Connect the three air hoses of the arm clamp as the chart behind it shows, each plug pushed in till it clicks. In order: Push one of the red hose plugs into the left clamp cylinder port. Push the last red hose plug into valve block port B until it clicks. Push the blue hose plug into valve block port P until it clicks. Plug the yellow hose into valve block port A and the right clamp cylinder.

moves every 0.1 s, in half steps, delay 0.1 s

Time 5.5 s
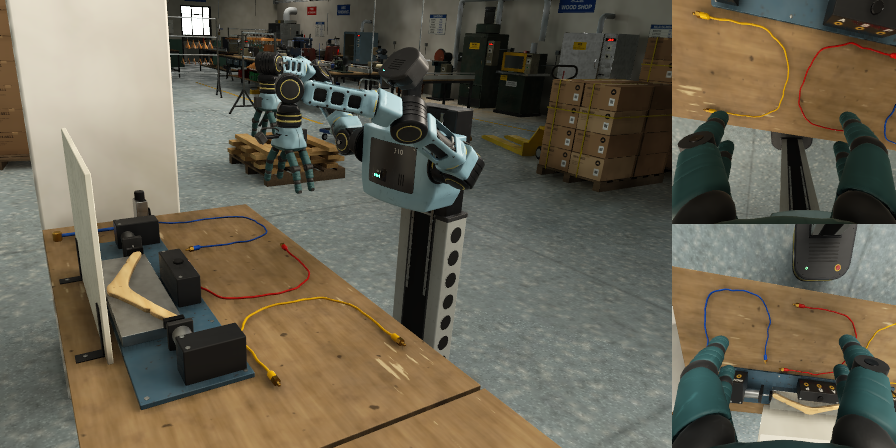C519 R450576672500600500564500423112t519434631i519566631m481566631r481434631e483534740 L474583566500600500436500577111t519566631i519434631m481434631r481566631e547546582

R504498500 L504500500
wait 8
R502500500t500501500i500499500m500499500r500501500 L506498500t500499500i500501500m500501500r500499500
R502504500t500512500i500488500m500488500r500512500 L512498498t500488500i500512500m500512500r500488500
R504512500 L520498496
R504518500t500511500i500489500m500489500r500511500 L538498491t500489500i500511500m500511500r500489500
R504522498t500511499i500490499m500490499r500510499 L556500487t500489500i500511500m500511500r500489500
R504516500t500511497i500490499m500490499r500510499 L574500481t500489500i500511500m500511500r500489500
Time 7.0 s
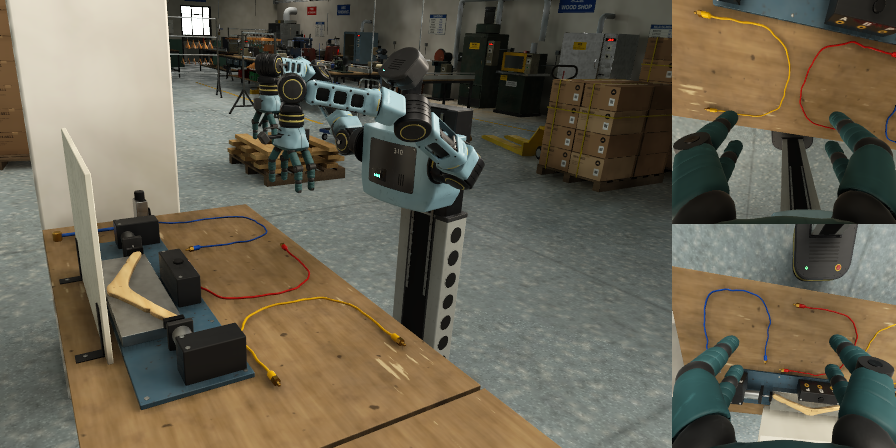C519 R450578672500600500564500423090t519447631i519553632m481553632r481447632e482535740 L477583565500600500436500577090t519553631i519446631m481446631r481554631e553543578

Rt500511492i500489495m500489495r500511495 L586500480t500489500i500511500m500511500r500489500
R504504500t500517483i500488487m500488487r500512487 L592498478t500489500i500511500m500511500r500489500
Rt500515484i500483483m500483483r500517483 L594498480t500489500i500511500m500511500r500489500
Rt500512488i500486485m500486485r500514485 L594498480t500489500i500511500m500511500r500489500
Rt500508493i500489489m500489489r500511489 L594500478t500488500i500511500m500511500r500489500
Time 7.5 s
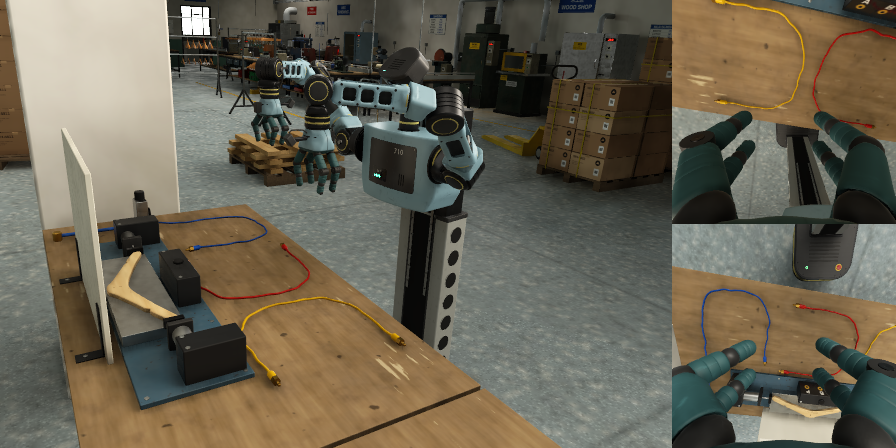C519 R450580672500600500564500423047t519471615i519533619m481533619r481467619e482535740 L494583561500600500436500577057t519535631i519462632m481462632r481538632e572538569

Rt500506496i500492493m500492493r500508493 L594500478t500488500i500512500m500512500r500488500
Rt500502498i500494496m500494496r500506496 L594500478t500494500i500511500m500511500r500489500
Rt500502499i500498498m500498498r500502498 L594498478t500496499i500506499m500506499r500494499
Ri500498499m500498499r500502499 L594498478t500496499i500505499m500505499r500495499
L594500478t500490497i500513496m500513496r500487496e583532471
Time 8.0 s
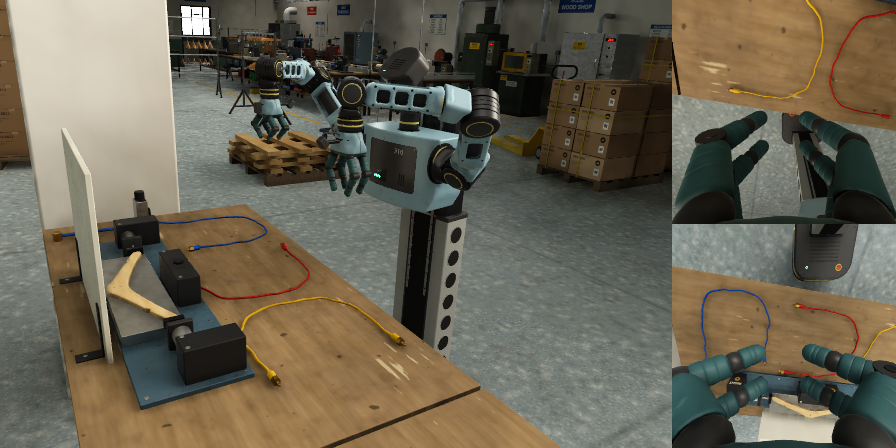C519 R450580671500600500564500423030t519477609i519523610m481523610r481477610e482535740 L513583557499600500436500577031t519523631i519476631m481476631r481524631e591539564

L594500478t500497500i500506499m500506499r500494499e581544467
L594498478t500503501i500499501m500499501r500501501e579548471
L592498476e576546479
L586498478
L576500481t500501500
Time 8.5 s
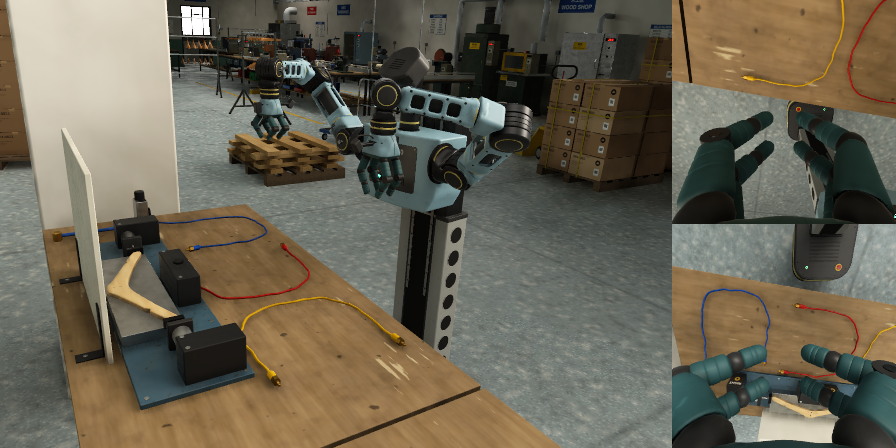C519 R450580671500600500564500423028t519478609i519523609m481523609r481477609e482535740 L531583552499600500436499577026t519522631i519479631m481479631r481521631e607548559

R502498502 L560500487i500499500m500499500r500501500e542538491
L542498491e526532490
L524498494
hold
L506500500500500500500
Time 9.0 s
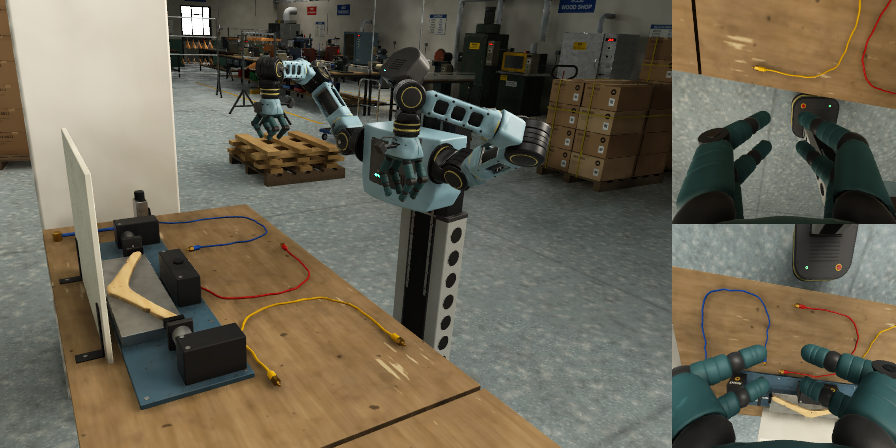C519 R450580671500600500564500423028t519478609i519522609m481522609r481478609e482535740 L541583550500600500436500577027t519522631i519478631m481478631r481522631e613554557

hold
L502500502
hold
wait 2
L502498502
hold
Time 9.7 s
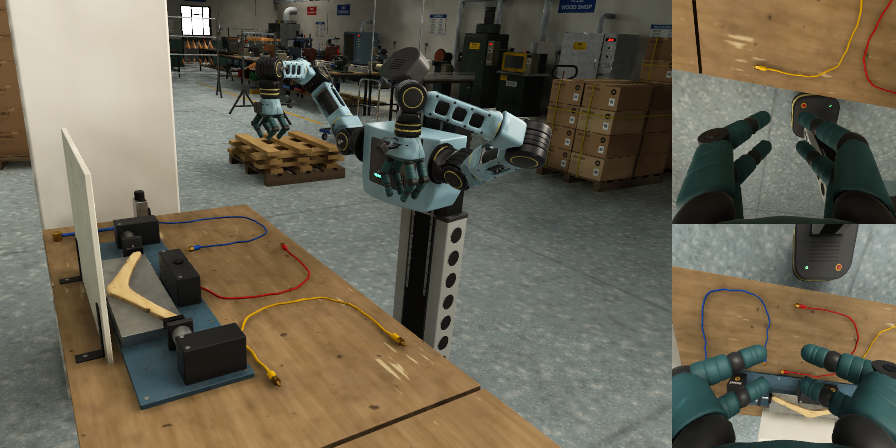C519 R450580671500600500564500423028t519478609i519522609m481522609r481478609e482535740 L542583550500600500436500577027t519522631i519478631m481478631r481522631e613554557

hold
L502498502
R504502498494496498500
R508506492484488492500e500510514
R514510480468480485500e500518524
R519512468452472479500e501526534
R523508452434464477500e499538542
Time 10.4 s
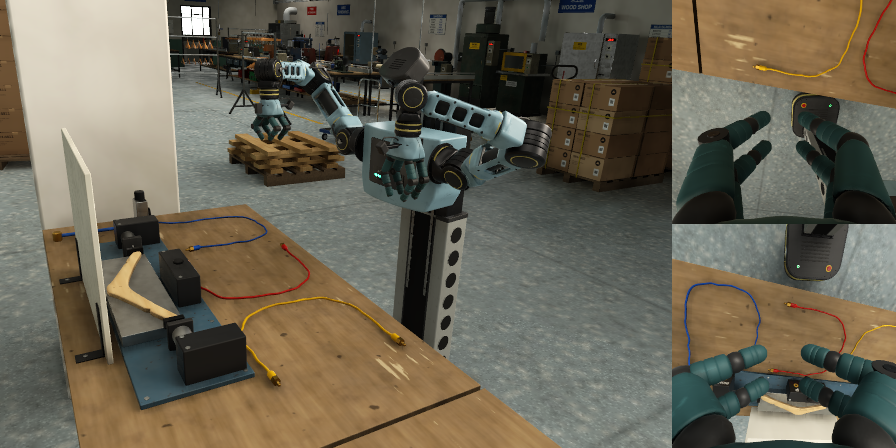C519 R452581668508599487570485430028t519478609i519522609m481522609r481478609e482538743 L542583550500600500436500577027t519522631i519478631m481478631r481522631e613554557

R523498438414460478500e499550550
R521482426396460482500e497562556
R513460416378466488500e493574558
R498438414366476496500e487588556
R475420418358494503500e481600550
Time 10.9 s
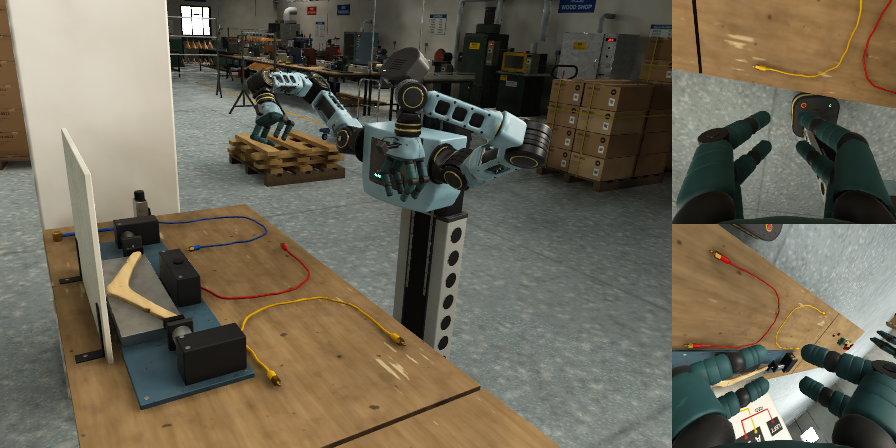C519 R456577652530565431578442479028t519478609i519522609m481522609r481478609e481550754 L542583550500600500436500577027t519522631i519478631m481478631r481522631e613554557

R447414427362516508500e475610542
R421426437374540508500e467620529
R399460442396562504500e458622509
R391516438430576493500
R409588422472576480500
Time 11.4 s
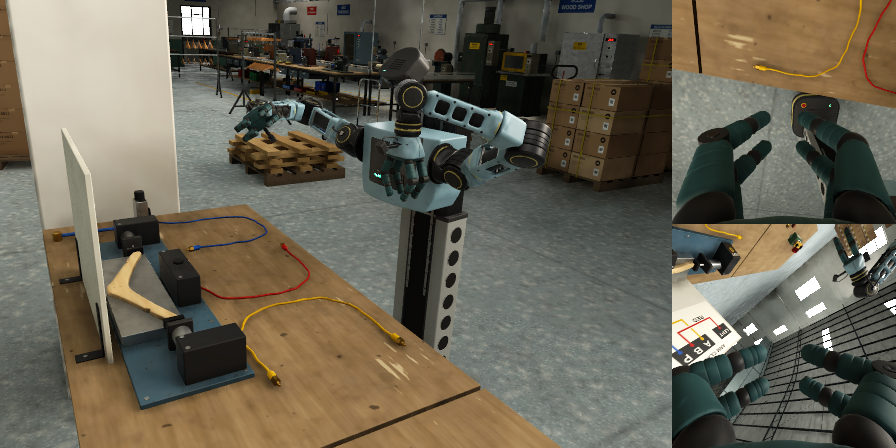C519 R440563637506491401581442510028t519478609i519522609m481522609r481478609e474573759 L541583550500600500436500577027t519522631i519478631m481478631r481522631e613554557

R458662401519562466500
R512712396553540433500e433588435
R552728413566526387500e437554429
R581726443569526351500e445522433
R598714480571538341500e451502435
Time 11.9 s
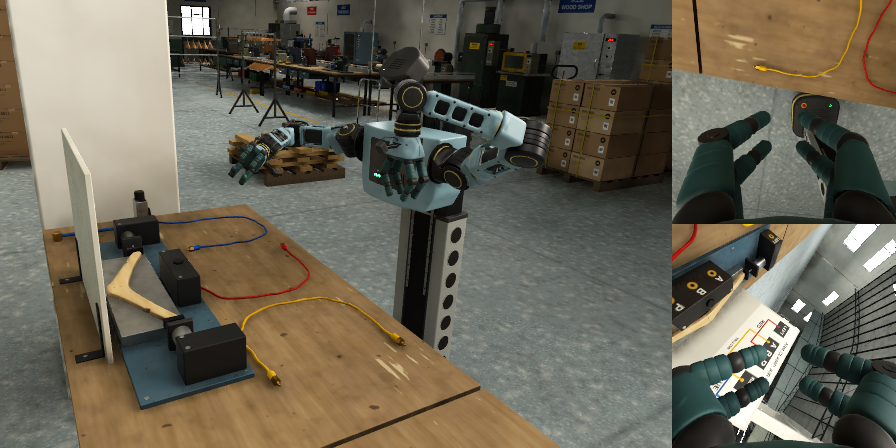C519 R438601619478524406536412469028t519478609i519522609m481522609r481478609e462589747 L541583550500600500436500577027t519522631i519478631m481478631r481522631e613554557

R606696516577550351500e455484433
R605678548584558373500e459472437
R597654578590564398500e465462439 Le500500500
R582626601591566422500e471456445 L502498502e500500500
R564596615589566442500e479452452
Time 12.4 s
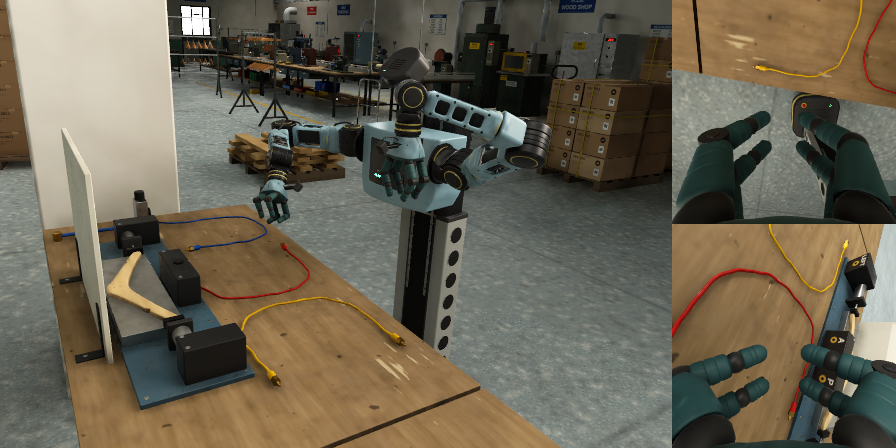C519 R459638629495583444447451431028t519478609i519522609m481522609r481478609e455584736 L542583550500600500436500577027t519522631i519478631m481478631r481522631e614554557

R548570619583562459500e485452458
R532548613572556475500e489456464
R522530598562546485500e493460470
R513516578548536493500e494468476
R507508556534526497500e496478482
